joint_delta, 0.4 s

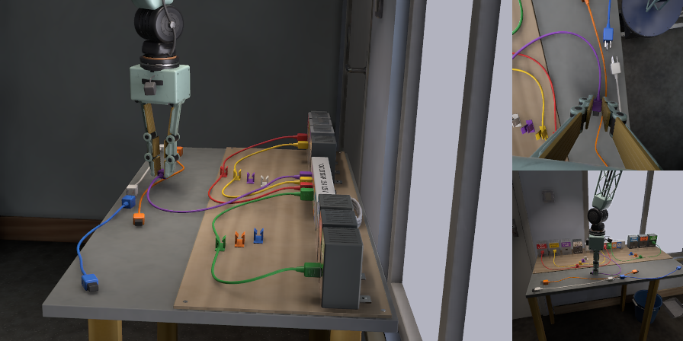R joints -48 51 110 3 17 -29, 520 558 853, 1 3 -100, -96 27 0, 21. Torso joints 222. Base. Camera 820 -1160 1330, -4 96 -27, 100 5 3

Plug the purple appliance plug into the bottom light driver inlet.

R526473418482611641479 B500500500
